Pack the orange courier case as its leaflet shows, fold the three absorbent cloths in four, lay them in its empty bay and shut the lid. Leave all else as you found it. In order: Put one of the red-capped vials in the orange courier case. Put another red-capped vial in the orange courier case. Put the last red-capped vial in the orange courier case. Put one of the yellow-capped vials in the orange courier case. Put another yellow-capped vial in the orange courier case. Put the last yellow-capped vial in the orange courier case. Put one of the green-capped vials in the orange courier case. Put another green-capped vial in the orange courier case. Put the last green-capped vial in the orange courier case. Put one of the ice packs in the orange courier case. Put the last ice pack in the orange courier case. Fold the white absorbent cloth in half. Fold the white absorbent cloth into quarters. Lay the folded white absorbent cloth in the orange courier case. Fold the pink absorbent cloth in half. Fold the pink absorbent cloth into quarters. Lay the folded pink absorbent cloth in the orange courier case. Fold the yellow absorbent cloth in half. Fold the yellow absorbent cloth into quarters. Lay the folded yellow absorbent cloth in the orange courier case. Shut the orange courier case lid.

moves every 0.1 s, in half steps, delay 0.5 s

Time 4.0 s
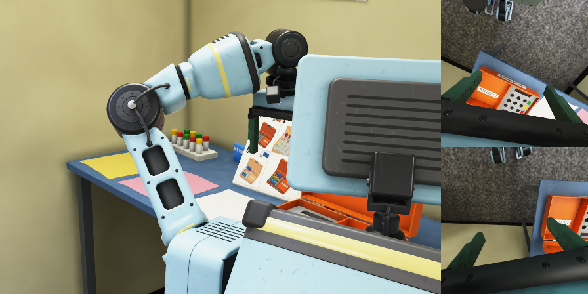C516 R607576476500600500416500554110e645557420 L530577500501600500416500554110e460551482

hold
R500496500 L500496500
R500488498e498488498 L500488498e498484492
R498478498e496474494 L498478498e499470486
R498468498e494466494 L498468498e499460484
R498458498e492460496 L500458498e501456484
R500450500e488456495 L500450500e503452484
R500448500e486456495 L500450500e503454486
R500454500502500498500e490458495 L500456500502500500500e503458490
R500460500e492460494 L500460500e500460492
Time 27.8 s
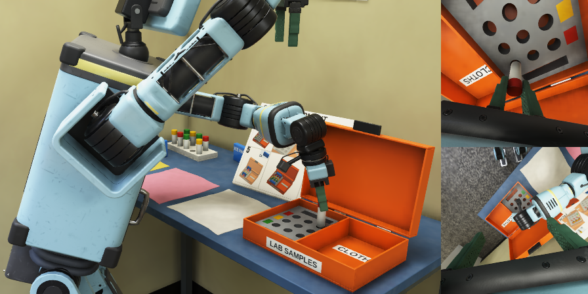C516 R536526560500600499485501599110e508507498 L568633567525597499507500600023e510583631

L500508500
L500508500
L500506500
hold
hold
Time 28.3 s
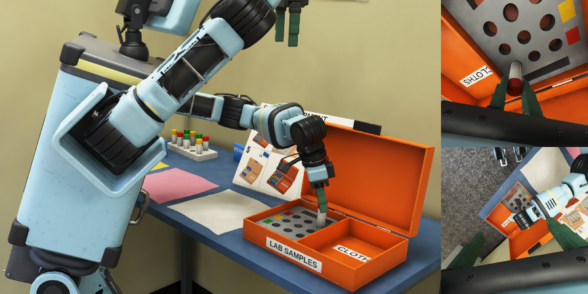C516 R536526560500600499485501599110e508507498 L568634567525597499507500600023e510584631

L500506500500500502500
L500514502
L500518502
L500516502
L500516500
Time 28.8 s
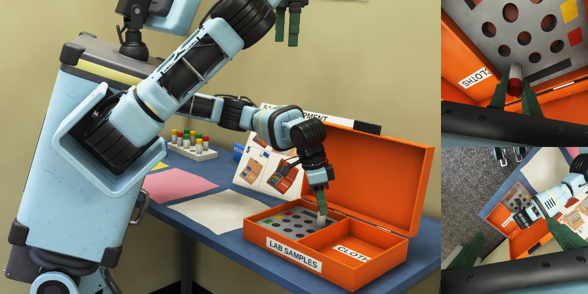C516 R536526560500600499485501599110e508507498 L568636567525597499507500600023e510584631

L500514500
L500508500
hold
hold
L500502500500500500510
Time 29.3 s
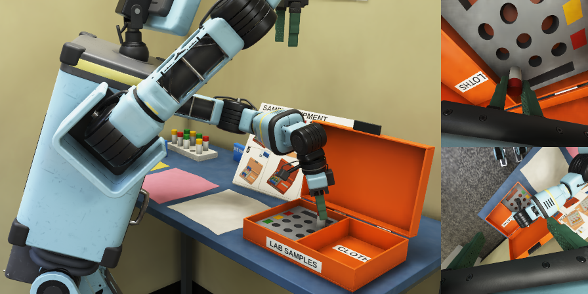C516 R536526560500600499485501599110e508507498 L568640567524597499507500600023e510586630

L500502500500500500507
hold
hold
L500492500
L500480500
L500468500
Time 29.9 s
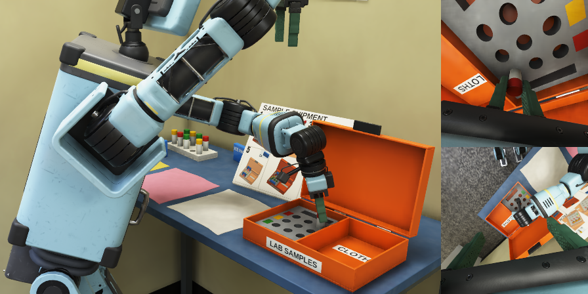C516 R536526560500600499485501599110e508507498 L568641567524597499507500600030e509587630

L500460500
L500460500
L500468500
L500480500
L500492500
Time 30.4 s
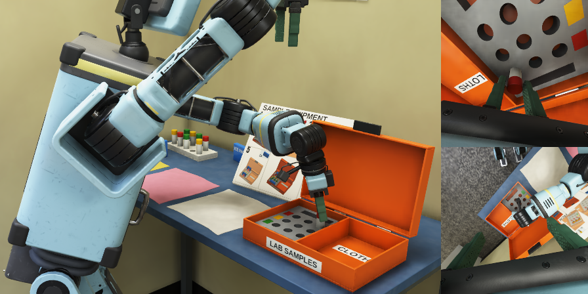C516 R536526560500600499485501599110e508507498 L568638567525597498507500600030e510585631

hold
hold
L489496511500498500500
L475492525500496500500
L457490542500494500500
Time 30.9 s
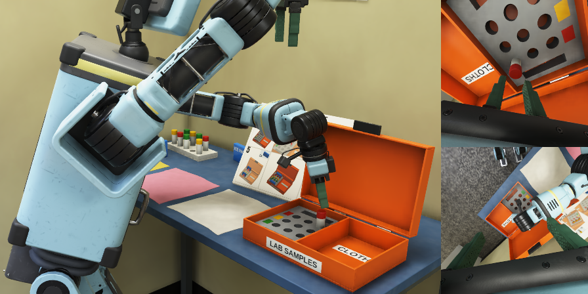C516 R536526560500600499485501599110e508507498 L568630567525597499507500600030e511582631

L445486555500490500500
L436482564500488500500e475498579
L430480570500488500500e469496582
L428480572500488500500e463498580
L428482572500488500500e461498576
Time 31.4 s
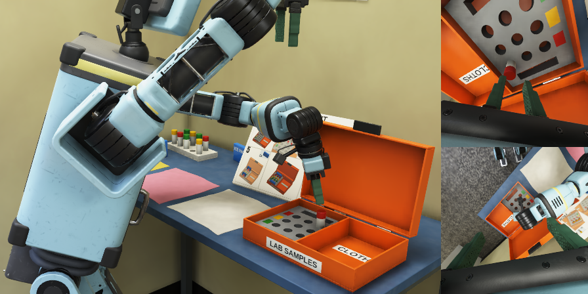C516 R536526560500600500485500599110e508507498 L563628572525597499504500600030e509583638

L430484574500486502500e456496574
L429484576500486502500
L431484578502488500500
L433490580502486502504
L437490582500480502500
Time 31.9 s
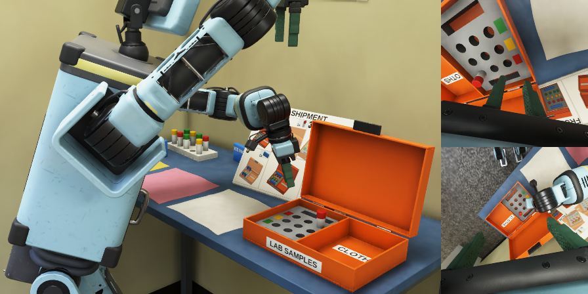C516 R536526560500600500485500599110e508507498 L544623591526597502493500600030e500583660

L439490585500474500500
L441492589500472500500
L443496591500470502500e412478561
L447498591500470502500e407474555
L449498591502470500500e401474548
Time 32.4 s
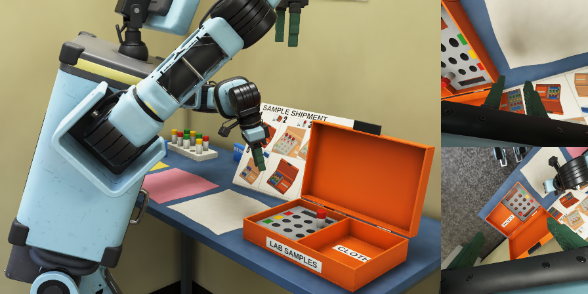C516 R536526560500600499485500599110e508507498 L526619613525597505478500598034e484581680

L451498591502468500500
L451500591500468502500
L451500591500470502500
L450500593500470500500
L452500593500470500500
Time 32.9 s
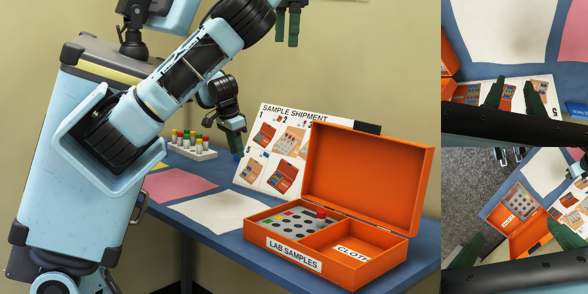C516 R536526560500600500485500599110e508507498 L510618638523597512452500588034e458576697

L454500595500470500500
L458502596500468500500
L462502598500468500500
L468502598502470500500e441476484
L474504599502472500500e455486487
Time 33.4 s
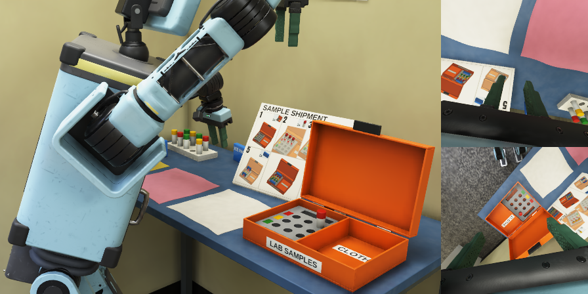C516 R536526560500600499485500599110e508507498 L496618667517597519426500568034e427565702

L480506601500474500500
L484504603500476500500
L488508601500478502500
L496508602500478500500
L500508602502476500500
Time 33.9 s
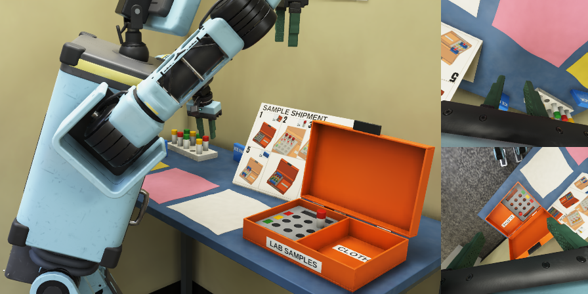C516 R536526560500600499485500599110e509507498 L488618692511597523411500546034e407557699

L500508600502476500500
L502508600500478500500
L502508600500478500500
L502510598502478500500
L503514590502478500500
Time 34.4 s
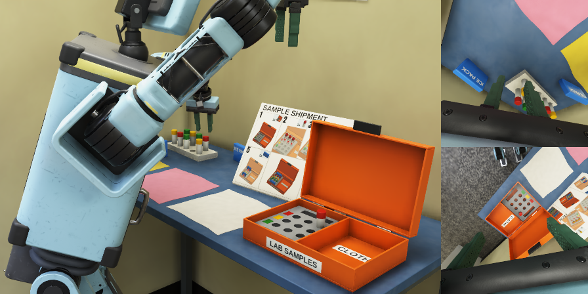C516 R536526560500600499485500599110e508507498 L485620721506597525403499524034e406556699

L504526566502484500500
L504538542502490500500
L501540522
L502532508
L502518500
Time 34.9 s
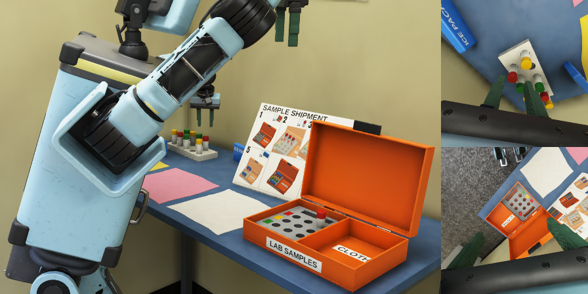C516 R536526560500600499485500599110e508507498 L486623748500597525400499503034e416561701

hold
hold
L500500500
L500502500
L500512500
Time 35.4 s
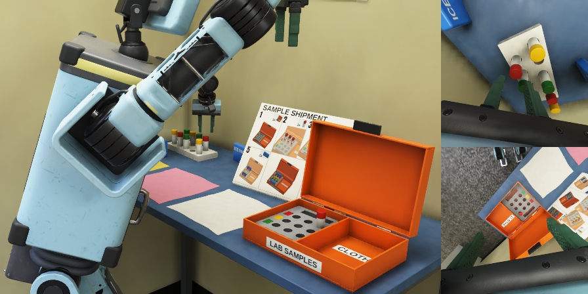C516 R536526560500600499485500599110e508507498 L486632754499597526400499499034e421564702

L500524500500500498500
L500530500
L500530500
L500530498
L500526498
L500514500
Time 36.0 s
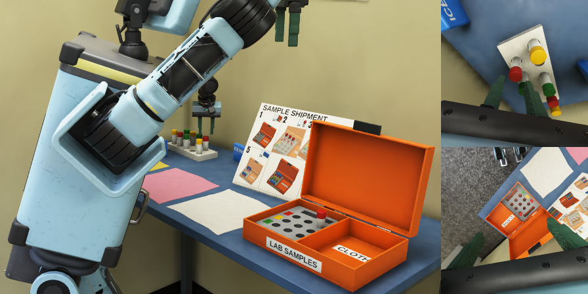C516 R536526560500600499485501599110e508507498 L486635754499597526400500499034e421564702

L500504500
hold
hold
L500500500500500500479
hold
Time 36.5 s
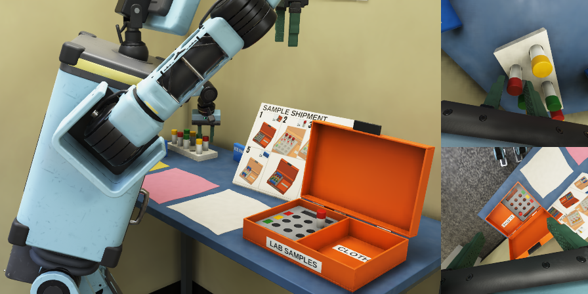C516 R536526560500600499485501599110e508507498 L486641754500597526400500499034e423565702

hold
hold
L500492500
L500476500
L500464500
L500458500
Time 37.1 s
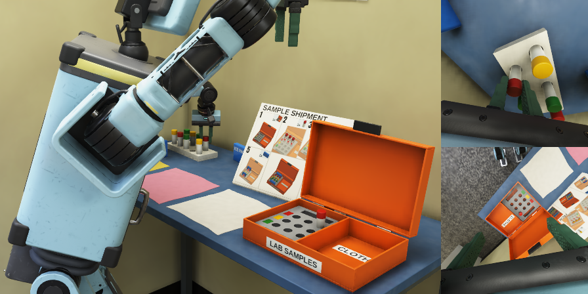C516 R536526560500600499485501599110e508507498 L486642754500597526400500499023e423565702

L500452500
L500444500
L498436494
L499424484
L498430462500504500500e474490496
L498454432500516500500e458488492
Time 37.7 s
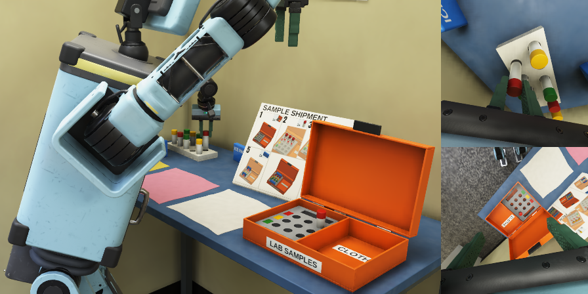C516 R536526560500600499485501599110e508507498 L486632754500597526400500499023e420563702

L497478412500522500500e455482489
L496492402498522500500e455480487
L496498400498522500500e461484488
L496498400498524502500e469490490
L498498400498524502500
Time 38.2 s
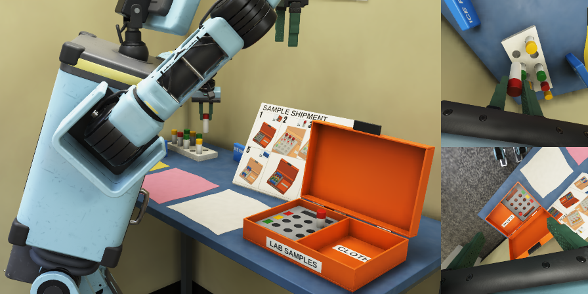C516 R536526560500600499485501599110e509507498 L486615748501596526400500502023e414560701

L498500398500522500500
L502502398500522500500
L506498400498522500500
L512498401498522502500
L518500399498524502500
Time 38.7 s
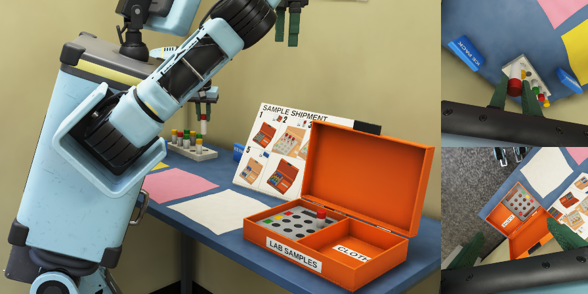C516 R536525560500600499485501599110e508507498 L485612721506596526403500524023e404556698

L524502401500526500500
L528500403500528500500
L534500404498530500500
L538502406498530500500
L543502408500530500500
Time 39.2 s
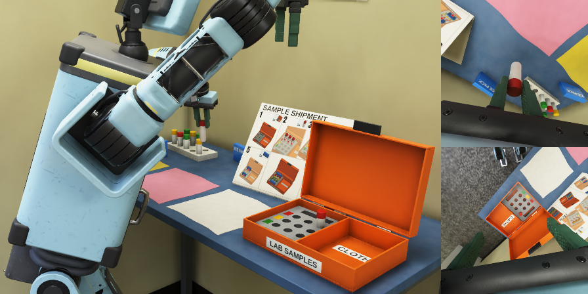C516 R536526560500600499485501599110e508507498 L486612693511596524410500544023e406556699

L549502409500530500500
L551502411500530500500e617540493
L551500413500530500500e615532485
L551500413500530500500e614530475
L549502411500530500500e610530464
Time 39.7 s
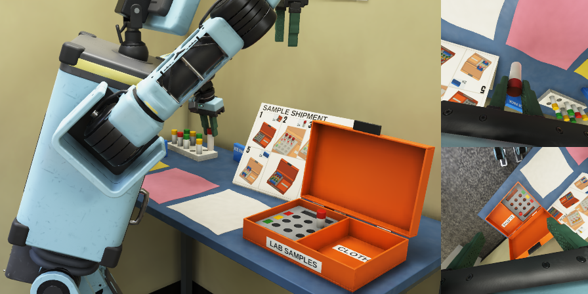C516 R536526560500600499485501599110e508507498 L494612666518596519425500567023e427564702

L551500411500530500500e607524456
L551504413500530500500e599516452
L553502413500530500500e589498453
L557500415498530500500e581492447
L559500417498528500500e576498442
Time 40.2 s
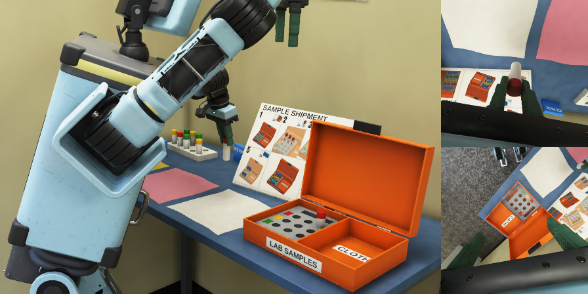C516 R536526560500600499485501599110e508507498 L508612641522597514448500585023e459574697

L559502419500524500500
L563502422500520500500
L567502424498518500500
L568502426498516498500
L570500430500514498500
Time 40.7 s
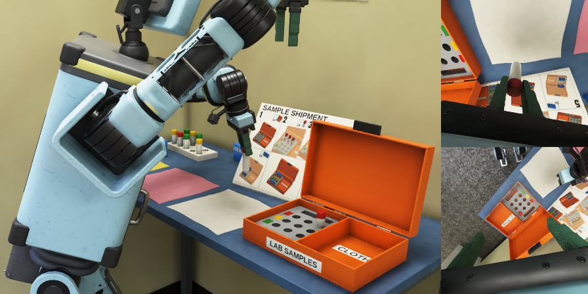C516 R536525560500600499485501599110e508507498 L523613617525597507474500597023e484575681

L572500432500514500500
L572500430498516500500e540488428
L568506436498516500500e534488430
L559514445500514500500
L545528459500510498500
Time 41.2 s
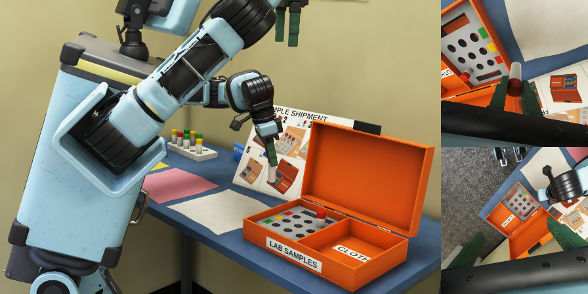C516 R536526560500600499485501599110e508507498 L541613595525597502492500600023e501576662

L529542476
L515550489
L506552496
L502550500
L500540502
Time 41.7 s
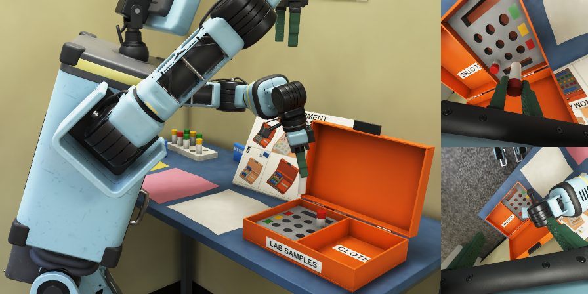C516 R536526560500600499485501599110e508507498 L559616577525597499506500600023e509575644

L500524500
L500510500
hold
hold
hold
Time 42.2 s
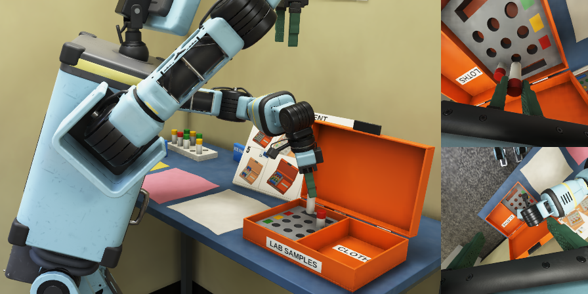C516 R536526560500600499485501599110e508507498 L562630575525597499507500600023e508582642

L496502500498500502500
L494504498
L496506498
L498508500
L500508500
L500506500
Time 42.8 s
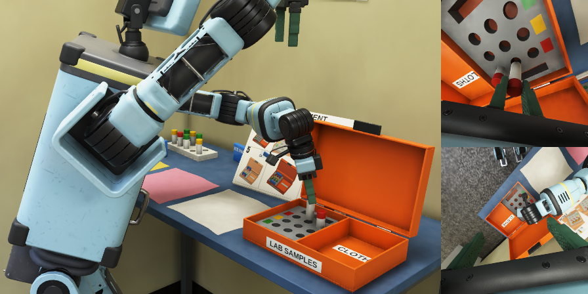C516 R536526560500600499485501599110e508507498 L561631575525597498507500600023e508583642

L500506500
L500506500
L500508500
L500508500
hold
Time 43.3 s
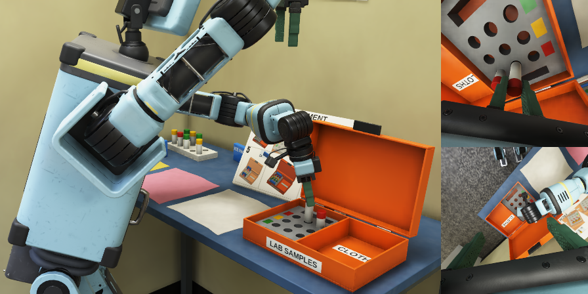C516 R536526560500600499485501599110e508507498 L561633575525597498507501600023e508584642

hold
L500500500
hold
L500502500
L500508500
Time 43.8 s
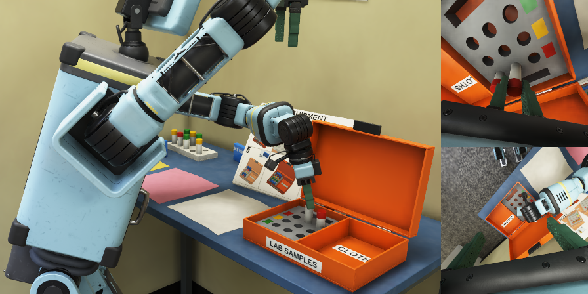C516 R536526560500600499485501599110e508507498 L561635575525597498507501600023e507585642

L500514500
L500516500
L500516500
L500518500
L500516500
L500510500
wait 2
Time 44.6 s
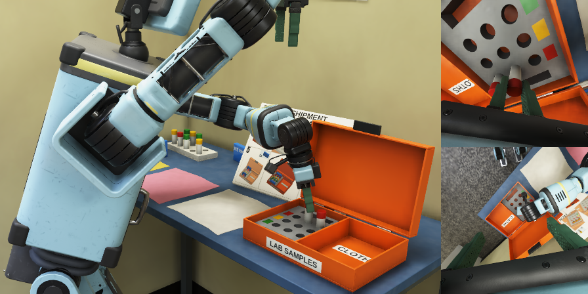C516 R536526560500600499485501599110e508507498 L561638575525597498507501600023e507587642

L500502500500500500510
L500502500500500500508
hold
hold
L500492500
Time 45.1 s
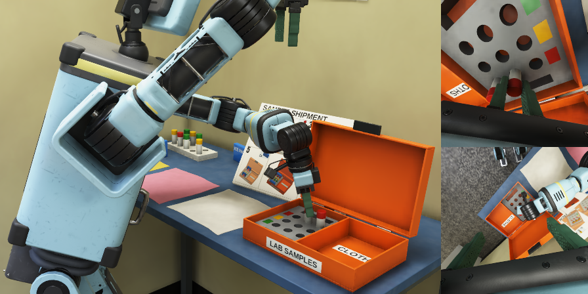C516 R536526560500600499485501599110e508507498 L561640575525597498507501600023e507588642

L500480500
L500468500
L500460500
L500460500
L500466500
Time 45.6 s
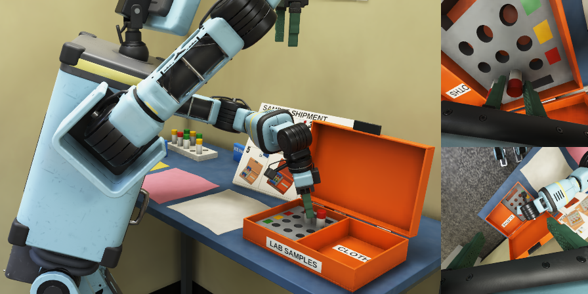C516 R536526560500600499485501599110e508507498 L561640575525597498507501600031e507588642

L500480500
L500492500
hold
hold
L489496509500498500500
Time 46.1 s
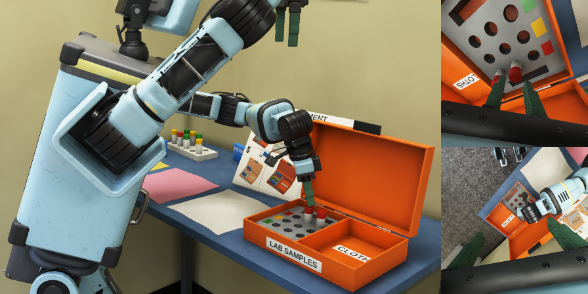C516 R536526560500600499485501599110e508507498 L561630575525597498507501600031e508584642

L475492523500496500500
L459488542500492500500
L447484555500488500500
L436480562500486500500
L430478568500486500500
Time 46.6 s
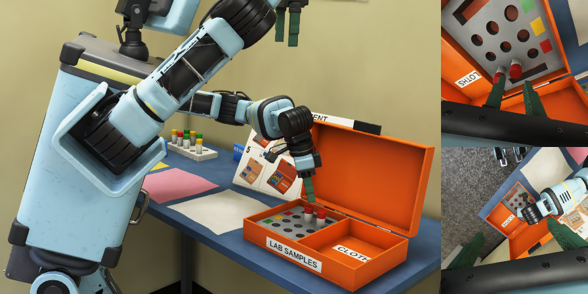C516 R536526560500600499485500599110e508507498 L560629575525597498506501600031e508583643

L428480572502486500500e460490574
L430480574502484500500
L433482576500484502500
L435484578500484502503
L435488580500480502500
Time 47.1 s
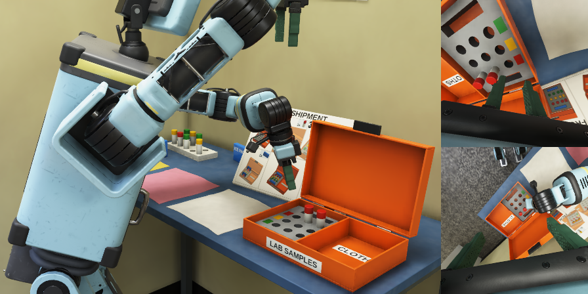C516 R536526560500600500485500599110e508507498 L545624590526597500496501600031e500583660

L437490582502476500500
L441492585502472500500
L443494589500470502500e414478559
L447496591500470502500
L449498589500470500500
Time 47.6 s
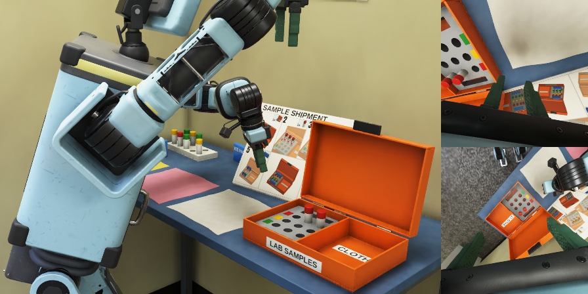C516 R536526560500600500485500599110e508507498 L527619612525597504480501598034e485581680

L449500589500470500500
L451500591500470502500
L451500591500470502500
L451500591502470500500
L451500591502470500500
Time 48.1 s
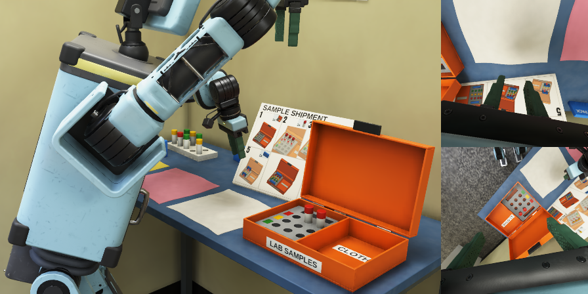C516 R536526560500600499485500599110e508507498 L511618636523597511454501589034e460576696

L453500591500470500500
L454500593500470500500
L454502593500470500500e411462485
L457502592500470500500e423472481
L459502592500472500500e433476480
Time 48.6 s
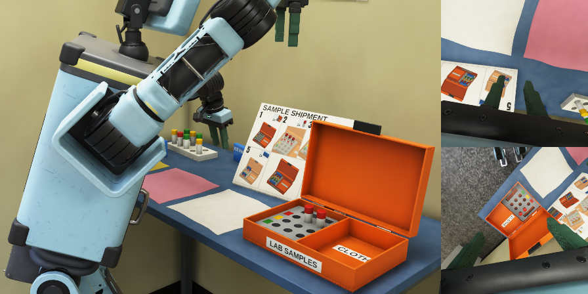C516 R536526560500600499485500599110e508507498 L498618662518597518430500572034e429566702

L458504594500476500500
L460504596500480500500
L464504594500482502500
L466504594500482500500
L466506596500482500500e479496491
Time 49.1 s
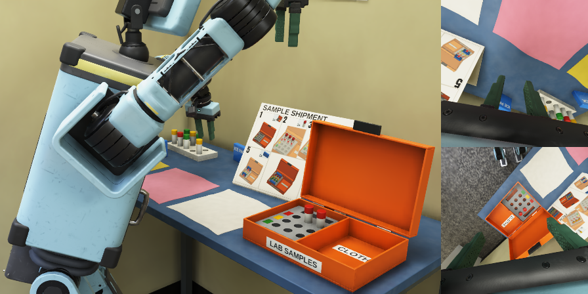C516 R536526560500600499485500599110e509507498 L486618688513597522413500549034e406557699

L466506596502482500500e488502495
L468506596502482500500e494500498
L468508596500482500500e504502502
L470506596500482500500e508506504
L470506596502482500500
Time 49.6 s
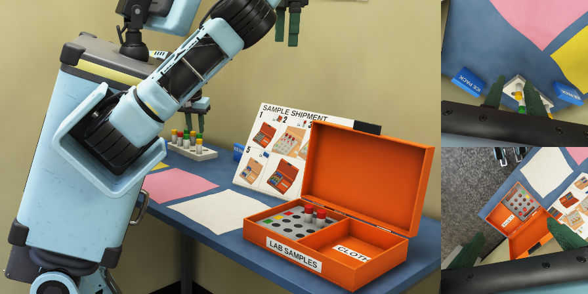C516 R536526560500600499485500599110e508507498 L476620715508597523405500532034e396552694

L470508594502482500500
L470506594500482500500
L471508590500482500500
L473512585502484500500
L480524563502488500500
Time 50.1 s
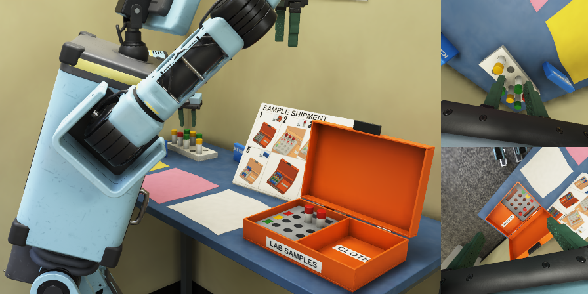C516 R536526560500600499485500599110e509507498 L467622742504597525401500515034e397553695

L488536541502492500500
L495538520
L500532506
L500518500
L502506500
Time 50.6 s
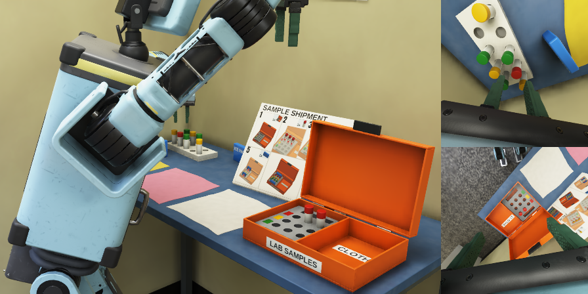C516 R536526560500600499485500599110e508507498 L460625765500597525400500500034e406557699

hold
hold
L500512498
L500524498
L500530500
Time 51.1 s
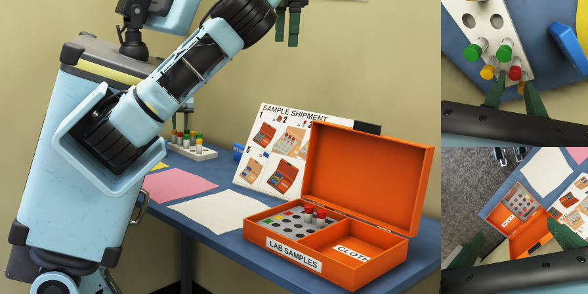C516 R536526560500600499485500599110e508507498 L459632768499597526400500498034e409559700

L500530500
L500528500
L500524500
hold
L500504500
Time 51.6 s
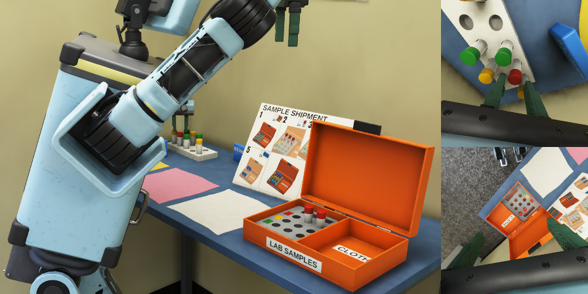C516 R536526560500600499485501599110e508507498 L459636768499597526400500498034e410559700

hold
hold
L500500500500500500479
hold
hold
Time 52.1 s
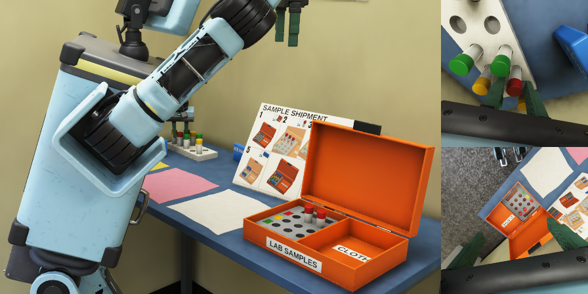C516 R536526560500600499485501599110e508507498 L459641768499597526400500498034e411560700

hold
L500492500
L500476500
L500464500
L500456498
L500450500e484498495
